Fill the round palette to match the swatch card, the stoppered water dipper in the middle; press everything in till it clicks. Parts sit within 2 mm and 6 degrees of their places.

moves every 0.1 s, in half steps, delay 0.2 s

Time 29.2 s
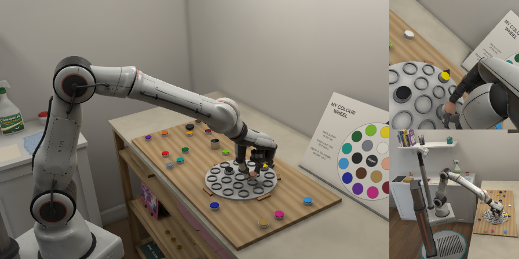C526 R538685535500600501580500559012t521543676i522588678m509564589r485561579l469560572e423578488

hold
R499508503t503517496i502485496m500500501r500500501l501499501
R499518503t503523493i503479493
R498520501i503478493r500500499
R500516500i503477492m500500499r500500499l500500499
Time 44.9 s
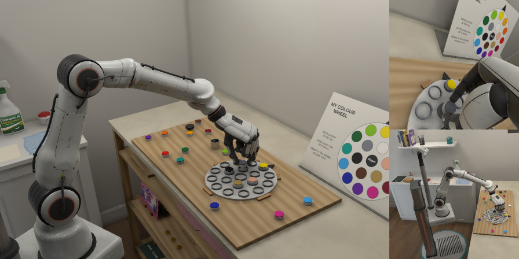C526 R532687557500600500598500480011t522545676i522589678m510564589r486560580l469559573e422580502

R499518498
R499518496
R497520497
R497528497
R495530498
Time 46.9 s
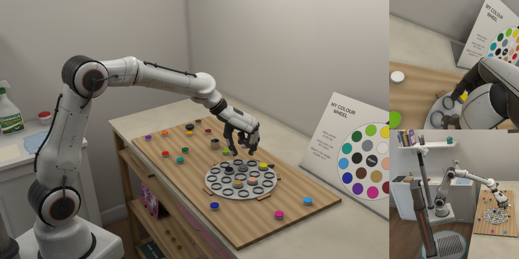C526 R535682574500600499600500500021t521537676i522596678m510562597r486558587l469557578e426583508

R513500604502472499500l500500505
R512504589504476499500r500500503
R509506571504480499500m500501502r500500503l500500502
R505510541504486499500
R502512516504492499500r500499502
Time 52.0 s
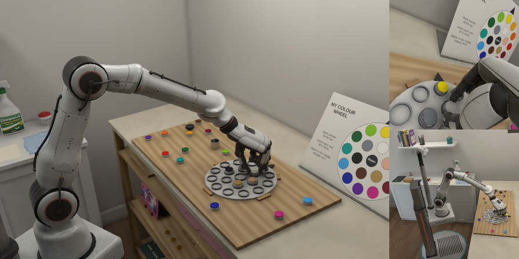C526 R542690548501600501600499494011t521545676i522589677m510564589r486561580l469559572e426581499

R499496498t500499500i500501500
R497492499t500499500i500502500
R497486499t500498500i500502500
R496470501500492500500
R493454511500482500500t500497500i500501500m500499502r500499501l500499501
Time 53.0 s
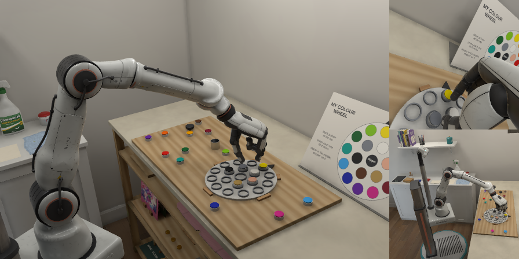C526 R537681560500600499599500516020t521537676i522596678m510562597r486559584l469556578e422580499

R457500597503464501500m500500503r500500503l501500502
R457500597503464501500m500499504r500500503l501500502
R457498595503466501500l500500503
R456498600503466501500m500500502r500499502
R457498597503466501500l500500502
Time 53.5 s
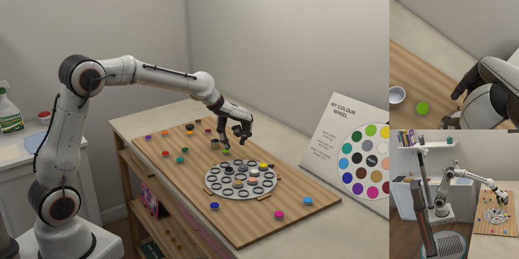C526 R524680590500600499586500551022t521536676i521597678m509561604r486558593l470556583e423582506

R457498597504464500500
R456498600504464500500
R457500597503464501500
R456500600503464501500
R457498597503466501500
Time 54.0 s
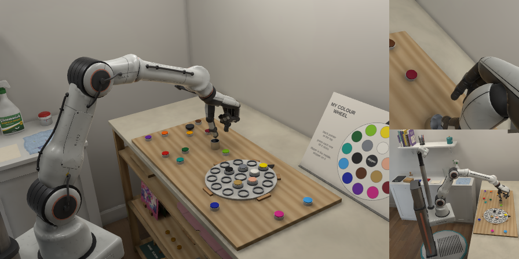C526 R514680614501600498567501574022t521536676i521597678m509561605r486557594l469556584e427587517

R459498596504466500500
R458498599505464502500
R458500595503466503500
R457500597503466501500
R459504596504466500500
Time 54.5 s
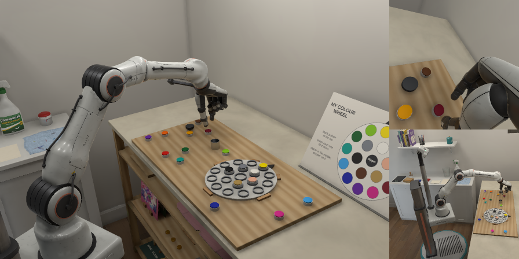C526 R503680641500600499538501592022t521536676i521597678m509561605r486557594l469556585e432599531

R464512582504468500500
R474520561503474501500
R485520535503484501500
R494520513503492503500
R500510500
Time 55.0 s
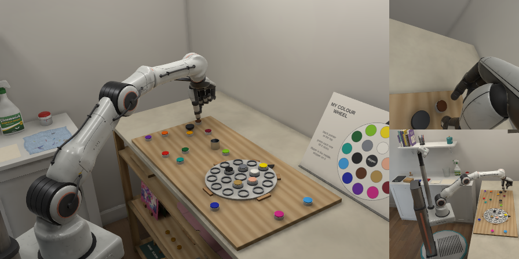C526 R494683663501600499511501599022t521536676i521597678m509561605r486557594l469556585e437618545

hold
R499500498502500499500
hold
R499498498
hold
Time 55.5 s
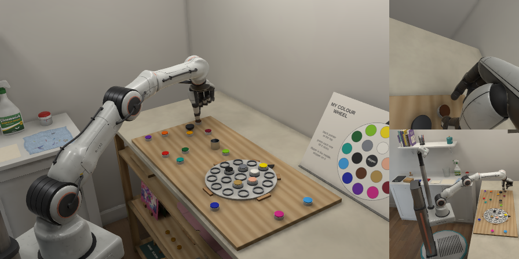C526 R494686664500600500509500600022t521536676i521597678m509561605r486557594l469556585e437618545

R501500497
R499514498
R499528498t500502500i500498500
R499530498t500507500i500493500
R499518498i500492500
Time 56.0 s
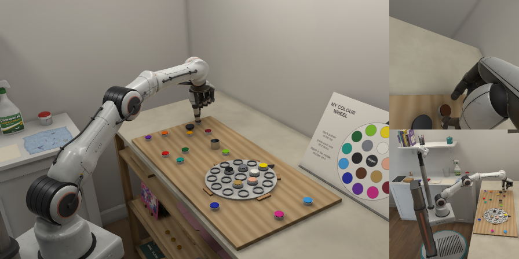C526 R494690664500600500509500600021t521537676i521597678m509561605r486557594l469556585e437619545

R499506498t500503499i500497499m500500499r500500499l501500499
Rt501507498i501493498m500500496r500500496l501500496
Rt501509498i501492498m500500495
Rm500500495r500500496l501501496
R500490496m500500495r500500496l501501496
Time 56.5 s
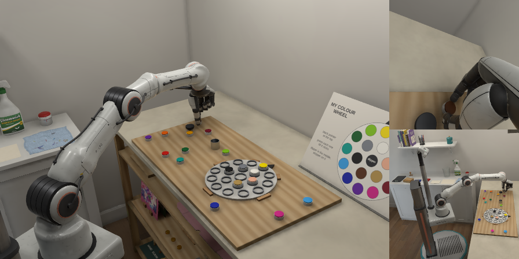C526 R494692664500600500509500600012t521543675i522590677m509562602r486557591l470556581e437619545

R500480496i501493498m500500496r500500496
R501462491500498500500i501492498m500500496r500501496l500501497
R503448480m500500496r499501496l500501497
R510448447500496500500
R515460415500494500500m500500496r499501496l500501497
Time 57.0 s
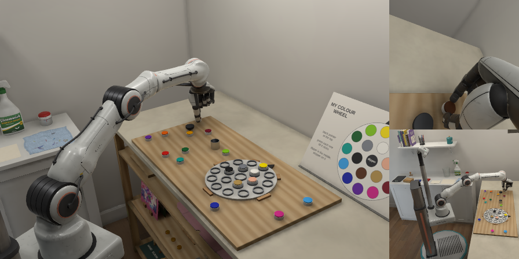C526 R494685662500600500508500600011t521543676i522589677m509562595r486557585l470558576e437616544

R520480399
R520492394499496503500t501508498m500501497r500502498l500501498
R520500394497494503500
R520500394496494501500m500502498r500502499
R520500392498494501500
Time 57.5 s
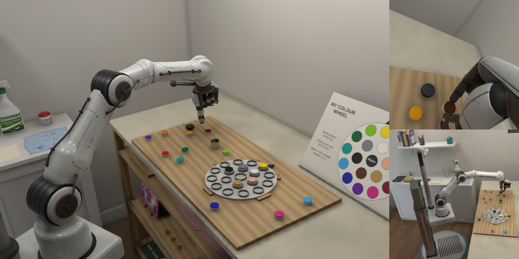C526 R499680634501600501503499600012t522543676i522589677m510563590r486559581l469559573e434598527

R520498392498494501500r499502498l500500499
R520500394496494501500
R520500394497494503500
R520500392497494503500
R520500392496494501500
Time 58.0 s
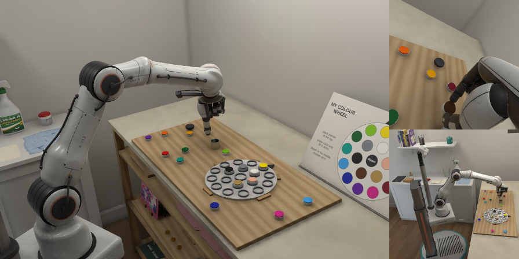C526 R504679608501600501498499600012t522543676i522589677m510564589r485561579l468559572e432588512

R520500394496496501500
R520500394496496501500
R520500392496494501500
R519500397496494501500
R521500396496494501500
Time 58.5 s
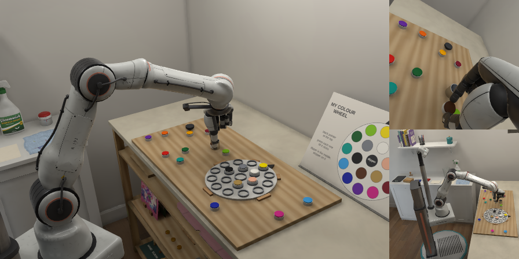C526 R510679579501600501493499600012t522543676i522589677m510564589r485561579l468559572e429583500

R521502392497494503500
R520502392497494503500
R518504399496494501500
R516512411
R511520432496496501500
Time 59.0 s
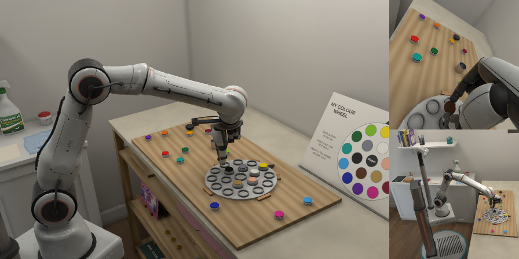C526 R515680549501600501488499599012t522543676i522589677m510564589r485561579l468559572e430581491

R507522461
R503520484
hold
R499502498
hold
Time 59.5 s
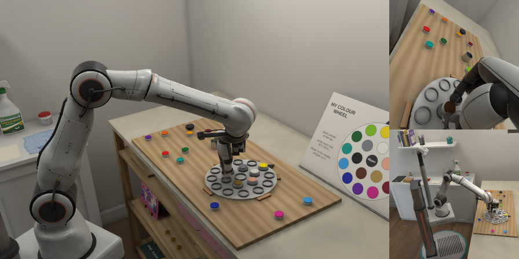C526 R516685541500600500486500599012t522543676i522589677m510564589r485561579l468559572e432582489

hold
R500508500t501510498i501490498r500500501l501500501
R501518502t501518495i502483495m500500501
R501520502t502520494i503481494
R498516501t502521494i503480494
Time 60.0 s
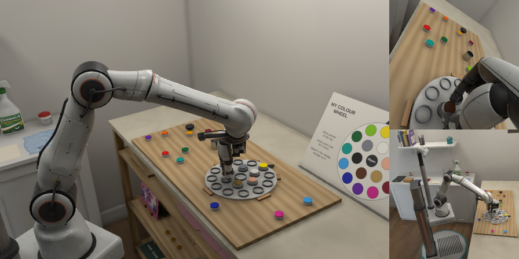C526 R517687541500600499486501599012t521544676i522589678m510564589r486561580l469559573e433583489

R497516499r500501499
R497522499m500500499l500500499
R497522499
R497526499
hold
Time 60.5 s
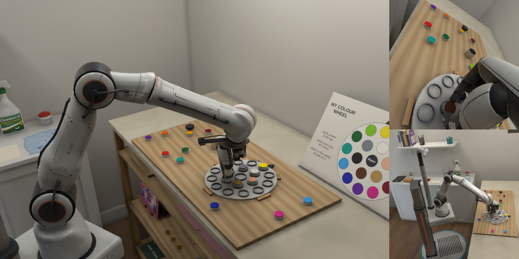C526 R517690542500600500486500599011t522544676i522589677m510564589r486561579l468559572e434583490

hold
hold
R499510498t501511497i502490497
R499498498t500499500i500499500
R500496500i500501500
R500494500t500498500i500501500
